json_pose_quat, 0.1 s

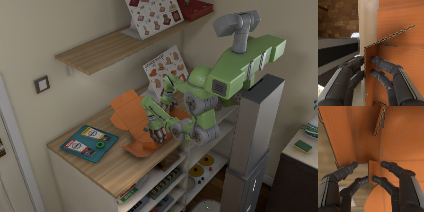R 543 -118 74, 15 1 -99, -1 100 0, 52, tips 19 -38 147, 18 31 147, -18 10 142, -18 -9 141. L 395 104 50, -35 -1 -94, 94 0 -35, 0, tips 18 5 145, 18 -8 146, -18 -8 146, -18 6 145. Base. Camera -556 1216 1357, 53 -62 -58, -76 -65 0
{"right": {"position": [0.543, -0.118, 0.074], "rotation": [0.077, -0.003, 0.997, 0.002], "gripper": 0.052, "thumb": [0.019, -0.038, 0.147], "index": [0.018, 0.031, 0.147], "middle": [-0.018, 0.010, 0.142], "ring": [-0.018, -0.009, 0.141]}, "left": {"position": [0.395, 0.104, 0.050], "rotation": [0.124, -0.695, -0.697, 0.127], "gripper": 0.000, "thumb": [0.018, 0.005, 0.145], "index": [0.018, -0.008, 0.146], "middle": [-0.018, -0.008, 0.146], "ring": [-0.018, 0.006, 0.145]}, "base": [0.000, 0.000, 0.000]}

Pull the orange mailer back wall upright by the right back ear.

{"right": {"position": [0.543, -0.119, 0.074], "rotation": [0.078, -0.002, 0.997, 0.002], "gripper": 0.049, "thumb": [0.019, -0.034, 0.147], "middle": [-0.018, -0.003, 0.136], "ring": [-0.018, 0.003, 0.135]}, "left": {"position": [0.395, 0.105, 0.049], "rotation": [0.126, -0.695, -0.696, 0.130], "thumb": [0.018, -0.015, 0.134], "index": [0.018, 0.029, 0.119], "middle": [-0.018, 0.029, 0.119], "ring": [-0.018, -0.026, 0.124]}}
